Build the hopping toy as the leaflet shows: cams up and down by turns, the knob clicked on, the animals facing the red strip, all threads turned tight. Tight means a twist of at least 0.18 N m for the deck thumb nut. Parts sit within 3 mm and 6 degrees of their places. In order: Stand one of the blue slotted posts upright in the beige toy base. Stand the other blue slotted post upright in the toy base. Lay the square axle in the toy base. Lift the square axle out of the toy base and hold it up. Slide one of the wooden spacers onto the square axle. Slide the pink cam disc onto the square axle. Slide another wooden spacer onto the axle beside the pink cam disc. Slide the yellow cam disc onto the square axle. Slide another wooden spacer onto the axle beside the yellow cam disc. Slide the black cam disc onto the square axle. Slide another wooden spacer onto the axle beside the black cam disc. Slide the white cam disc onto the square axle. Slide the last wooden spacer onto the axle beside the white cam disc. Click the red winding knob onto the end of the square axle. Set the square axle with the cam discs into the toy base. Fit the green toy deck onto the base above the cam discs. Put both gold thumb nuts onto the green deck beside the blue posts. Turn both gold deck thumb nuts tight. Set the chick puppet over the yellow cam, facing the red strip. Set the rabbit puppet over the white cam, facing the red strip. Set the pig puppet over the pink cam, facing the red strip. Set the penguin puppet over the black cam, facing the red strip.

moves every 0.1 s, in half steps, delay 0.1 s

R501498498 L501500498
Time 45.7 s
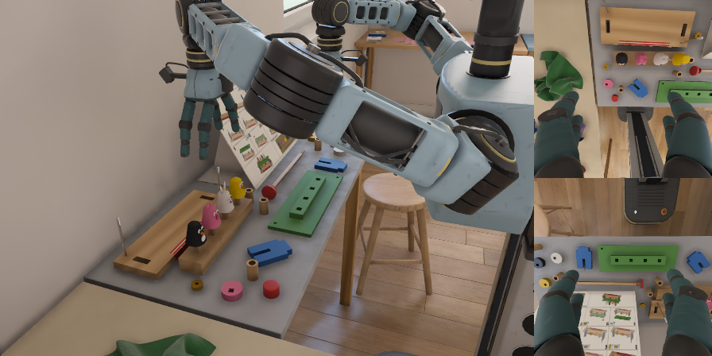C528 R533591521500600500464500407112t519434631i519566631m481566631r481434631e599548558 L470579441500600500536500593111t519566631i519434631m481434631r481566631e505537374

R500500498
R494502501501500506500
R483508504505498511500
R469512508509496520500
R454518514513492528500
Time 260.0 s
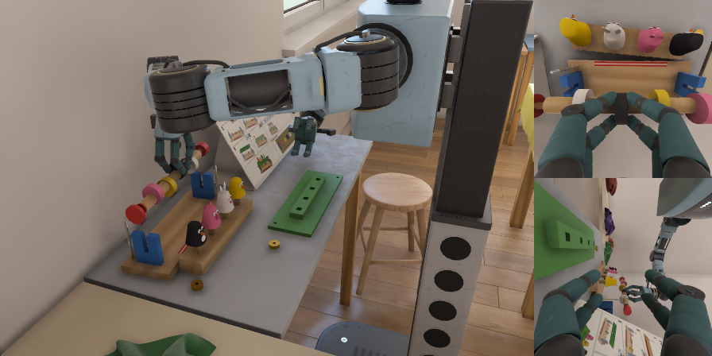C528 R518628547478493403507400506057t519463631i519537631m481536631r481463631e573569588 L442614482499600498472497404008t519511630i519486631m481486631r481511631e466550411

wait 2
L502512493506500500500
L501524489511500501500
L501534487511500501500
L500536492t500472483i500544464
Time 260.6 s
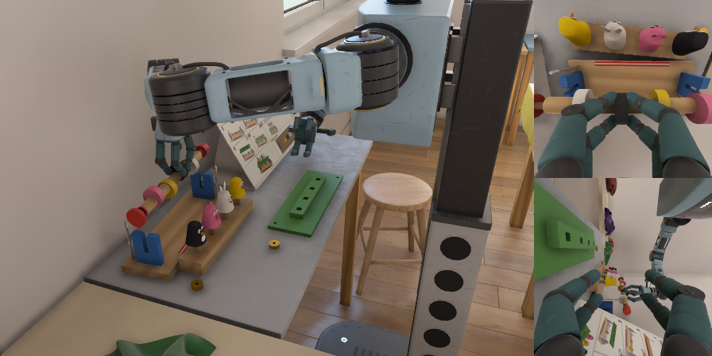C528 R518628547478493403507400506057t519463631i519537631m481536631r481463631e573569588 L442616481499600500472500404008t519511630i519486631m481486631r481511631e466551409

L501534496
L502526500
L502518501
L503508503
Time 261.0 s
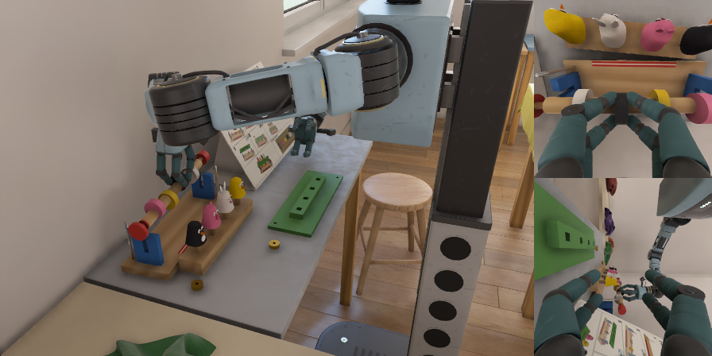C528 R518628547478493403507400506057t519463631i519537631m481536631r481463631e573569588 L442622481499600503472503404008t519511630i519486631m481486631r481511631e467554407

L503502503
L503500503
L502504501
L502506500
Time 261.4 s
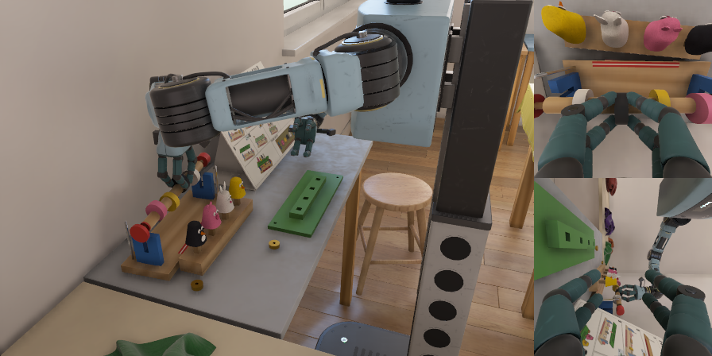C528 R518628547478493403507400506057t519463631i519537631m481536631r481463631e573569588 L442623482499600503472503404008t519511630i519486631m481486631r481511631e467555408

L501510498t500473484
L501510496
L501510496
L501508496
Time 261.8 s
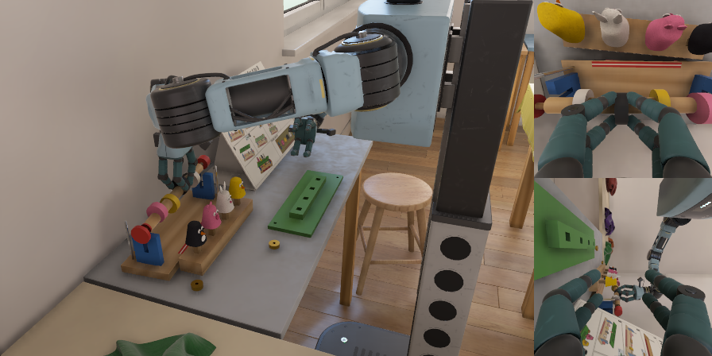C528 R518628547478493403507400506057t519463631i519537631m481536631r481463631e573569588 L442625482499600503472502404008t519511630i519486631m481487631r481511631e467555409

L501508496
L501508496498500500500
L501508496
L501508496496498501500
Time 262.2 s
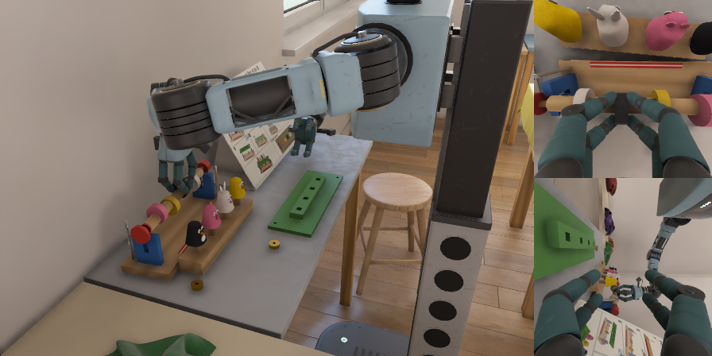C528 R518628547478493403507400506057t519463631i519537631m481536631r481463631e573569588 L442627482499600503472502404008t519511630i519486631m481487631r481511631e467556409

L501512498495498503500
L502514500495500503500
hold
L502504500498500500500
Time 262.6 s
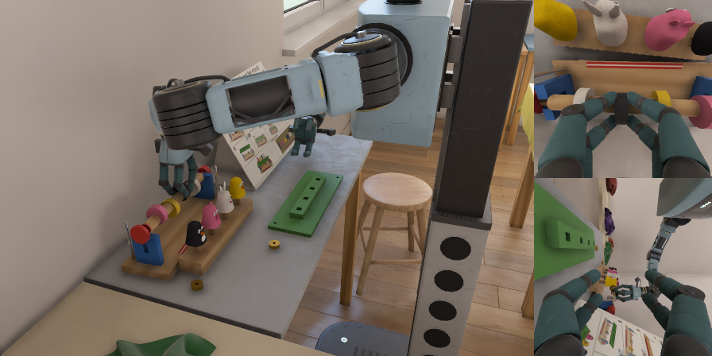C528 R518628547478493403507400506057t519463631i519537631m481536631r481463631e573569588 L442629481497600500472499404008t519511630i519486631m481486631r481511631e467557410

hold
hold
hold
L501486498
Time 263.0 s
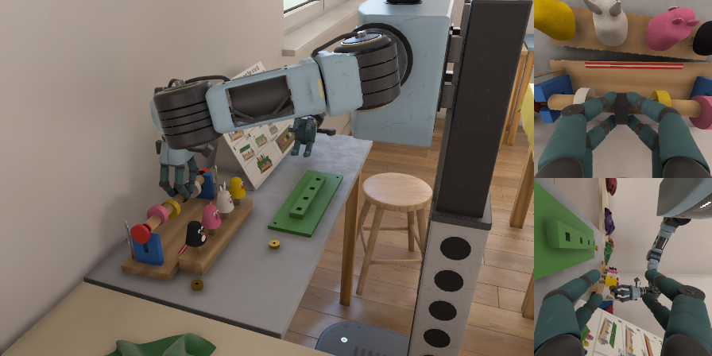C528 R518628547478493403507400506057t519463631i519537631m481536631r481463631e573569588 L442630482497600499472498404008t519511630i519486631m481486631r481511631e467557411

L501474498
L501458498
L501448496502500500500
L500434492515502494500
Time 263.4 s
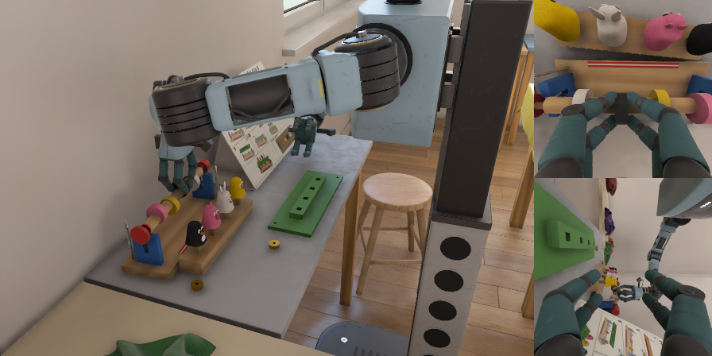C528 R518628547478493403507400506057t519463631i519537631m481536631r481463631e573569588 L442625482497600499472498404008t519511630i519486631m481487631r481511631e467556411

L497426488527502491500
L499444488523502492500
L500470492513500495500
hold
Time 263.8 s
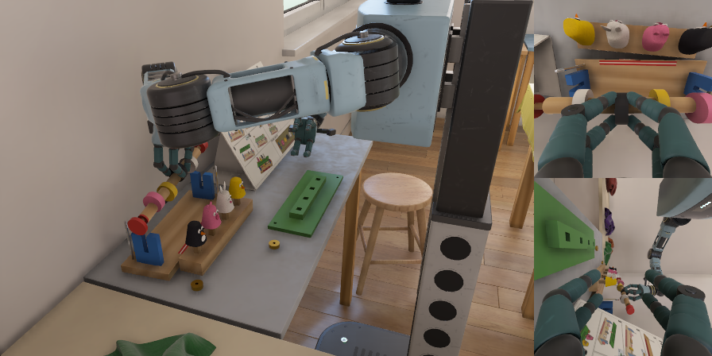C528 R518628547478493403507400506057t519463631i519537631m481536631r481463631e573569588 L442615480501599511471511405008t519511630i519486631m481487631r481511631e467553403

Lt500474485i500543465r500459467
hold
hold
hold
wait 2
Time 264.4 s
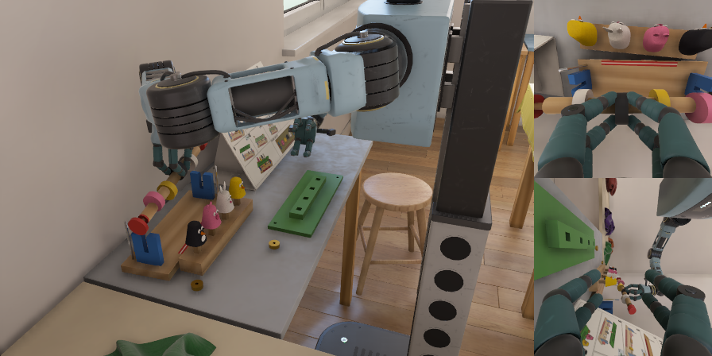C528 R518628547478493403507400506057t519463631i519537631m481536631r481463631e573569588 L442614480502599512472512405009t519511630i519486631m481487631r481512631e467552402

L502510500488500503500
L502522501481500505500
L502532501483500504500
L502536501
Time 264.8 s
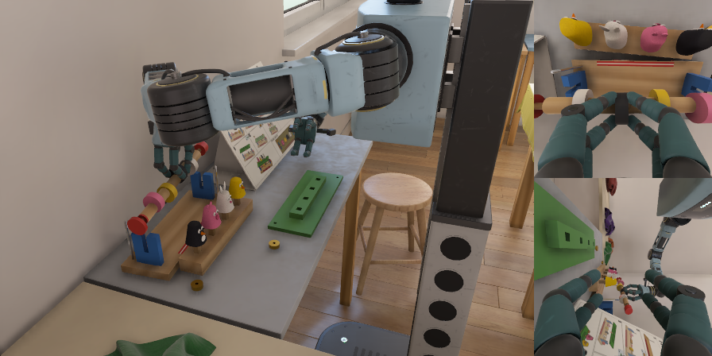C528 R518628547478493403507400506057t519463631i519537631m481536631r481463631e573569588 L442617481501600505472505404009t519511630i519486631m481487631r481512631e467553405

L504532499
L503526497
L502516500
L503508503
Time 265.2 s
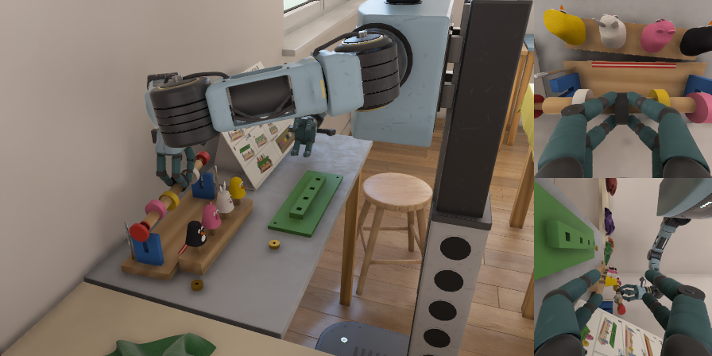C528 R518628547478493403507400506057t519463631i519537631m481536631r481463631e573569588 L442622481500600502472502404009t519511630i519486631m481487631r481512631e467555408

L503504505
L503502505
L502502501
L502506500
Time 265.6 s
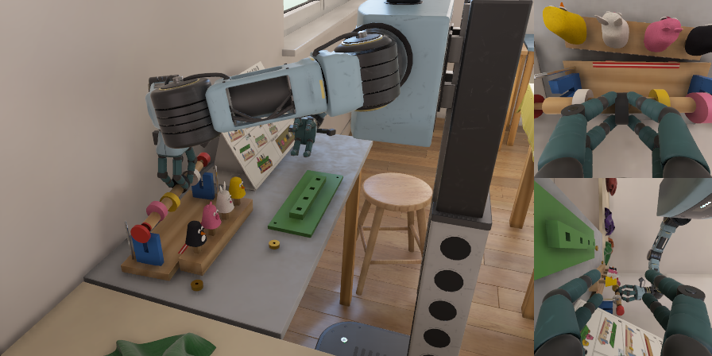C528 R518628547478493403507400506057t519463631i519537631m481536631r481463631e573569588 L442624482500600503472502404009t519511630i519486631m481487631r481512631e467555409

L501508496
L501510496
L500510494
L500510494
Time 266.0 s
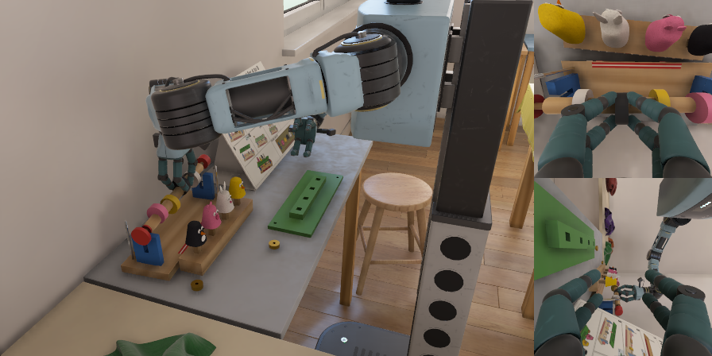C528 R518628547478493403507400506057t519463631i519537631m481536631r481463631e573569588 L442625482500600503472502404009t519511630i519486631m481487631r481512631e467556409

L500508494498500500500
L501508496496500501500
L501508498
L501508498497500503500
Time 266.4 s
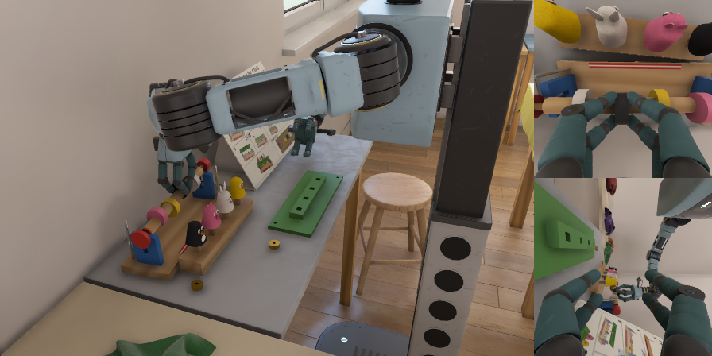C528 R518628547478493403507400506057t519463631i519537631m481536631r481463631e573569588 L442627481500600501472501404009t519511630i519486631m481487631r481512631e467557409

L502510500495500503500
L502514500495500503500
L502510500494500501500
Lm500542465r500457465
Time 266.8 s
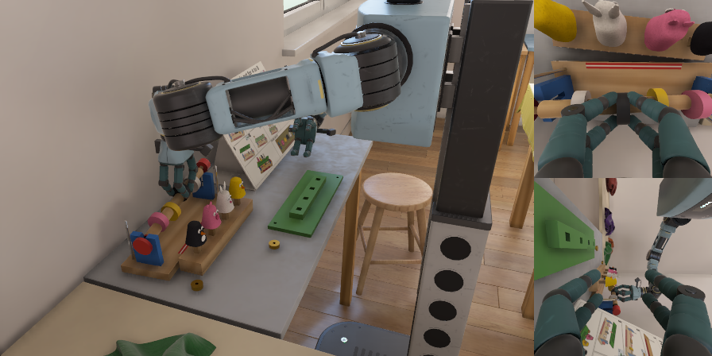C528 R518628547478493403507400506057t519463631i519537631m481536631r481463631e573569588 L442629481498600499472498404008t519512631i519487630m481488630r481512631e467557411

Lt500471483i500542465m500542464r500456463
Lt500470482i500543463m500543463r500455461
hold
L501500498
L501490498m500543462r500455460
L501478498
L501460498
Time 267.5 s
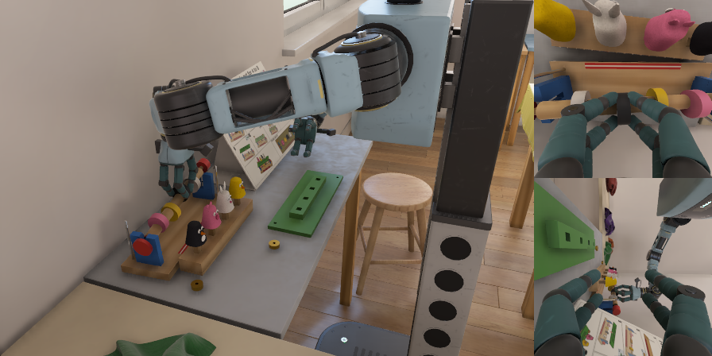C528 R518628547478493403507400506057t519463631i519537631m481536631r481463631e573569588 L442629481498600498472497404008t519512631i519487630m481488630r481513631e467557412

L501446498
L501432498494500501500
L503428497488500503500
L502446500488500503500
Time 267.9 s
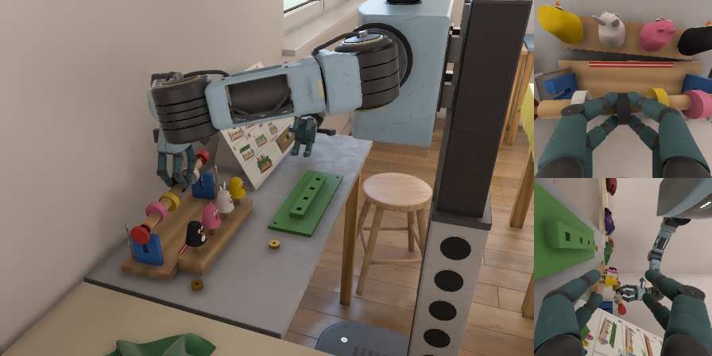C528 R518628547478493403507400506057t519463631i519537631m481536631r481463631e573569588 L442621481498600497472496404008t519512631i519487630m481488630r481513631e467554411

hold
L501490498
hold
hold
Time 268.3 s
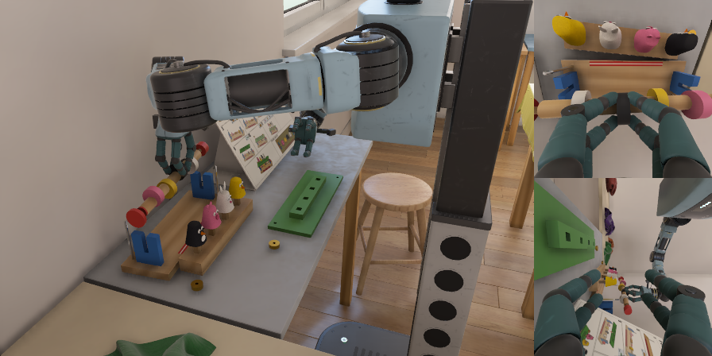C528 R518628547478493403507400506057t519463631i519537631m481536631r481463631e573569588 L442614481497600492472491404008t519512631i519487630m481488630r481513631e466551413

L501498498
hold
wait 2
L501510498502500500500e500500502
L500522498504500501500e501506498
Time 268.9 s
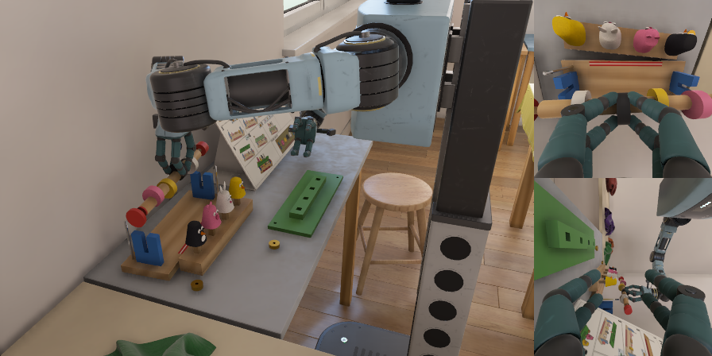C528 R518628547478493403507400506057t519463631i519537631m481536631r481463631e573569588 L442614481497600492472491404008t519512631i519487630m481488630r481513631e466551413

L500532498504500501500e501508498
L500538498
L501534498502500500500
L502526500
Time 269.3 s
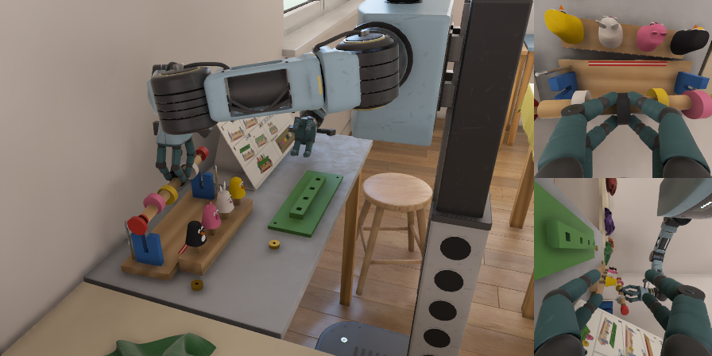C528 R518628547478493403507400506057t519463631i519537631m481536631r481463631e573569588 L442619481497600494472493404008t519512631i519487630m481488630r481513631e466552413

L504516501
L505508503
L503504503
L503502503
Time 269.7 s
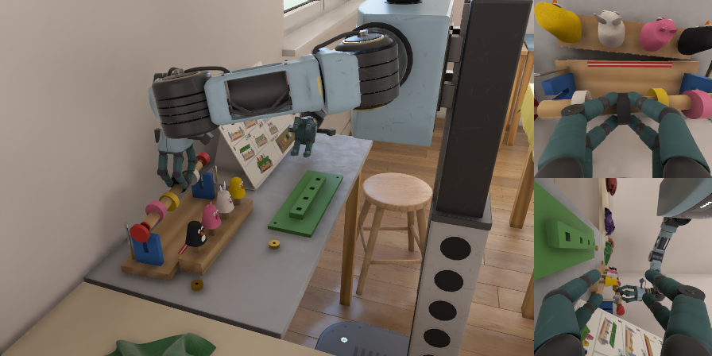C528 R518628547478493403507400506057t519463631i519537631m481536631r481463631e573569588 L442623482497600494472494404008t519512631i519487630m481488630r481513631e466554413

L502504500
L501506498i500543464m500543464r500455459
L501508496
L501510496
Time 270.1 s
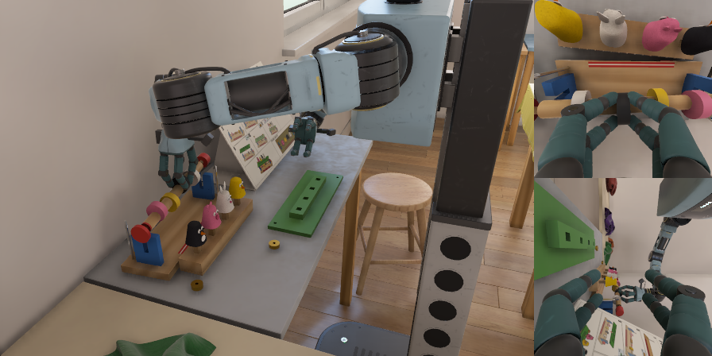C528 R518628547478493403507400506057t519463631i519537631m481536631r481463631e573569588 L442624483497600494472494404008t519512631i519487630m481488630r481512631e467554414

L501510496
L501508496
L501508496
L501508496498500500500
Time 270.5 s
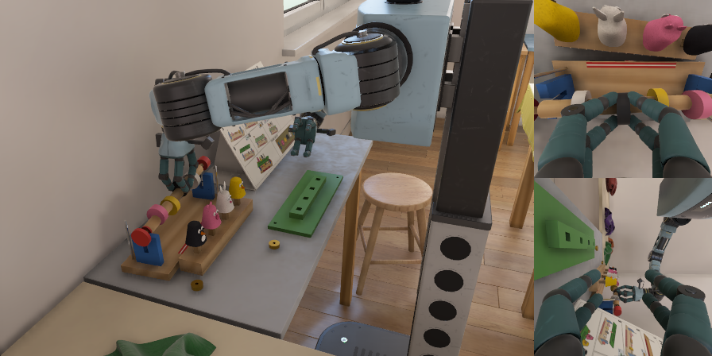C528 R518628547478493403507400506057t519463631i519537631m481536631r481463631e573569588 L442626482497600494472494404008t519512631i519487630m481488630r481512631e467555414

L501508496496500501500
L501508498496500501500
L501510498495500503500
L502512500495500503500
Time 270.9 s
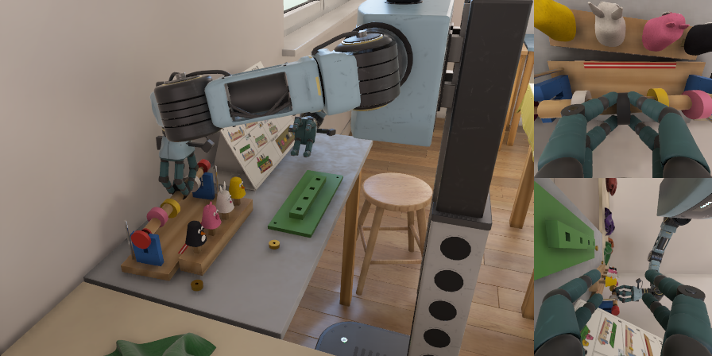C528 R518628547478493403507400506057t519463631i519537631m481536631r481463631e573569588 L442628482497600492472492404008t519512631i519487630m481488630r481512631e467556415

L502510500
L502504500498500500500
L501500498
hold
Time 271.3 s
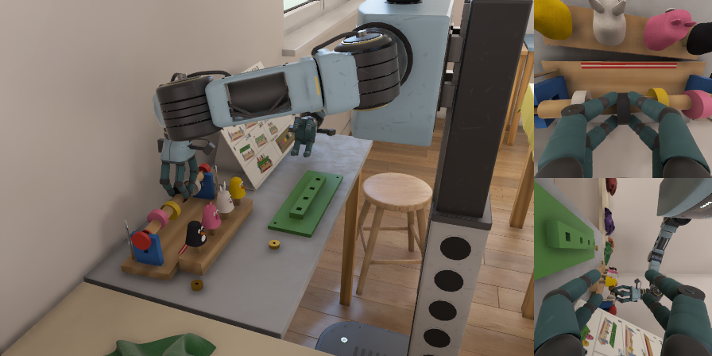C528 R518628547478493403507400506057t519463631i519537631m481536631r481463631e573569588 L442630482496599490472489405008t519512631i519487630m481488630r481512631e467556417

hold
hold
L501508498
L502520500
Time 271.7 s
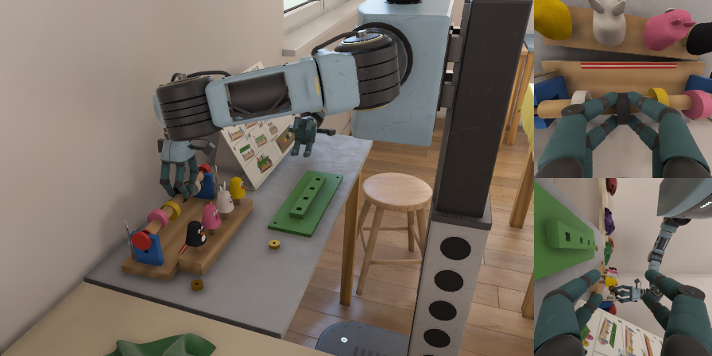C528 R518628547478493403507400506057t519463631i519537631m481536631r481463631e573569588 L442630482496599490472489405008t519512631i519487630m481488630r481512631e467556417

L502532500498500500500
L500536500
L500534500
L502530500
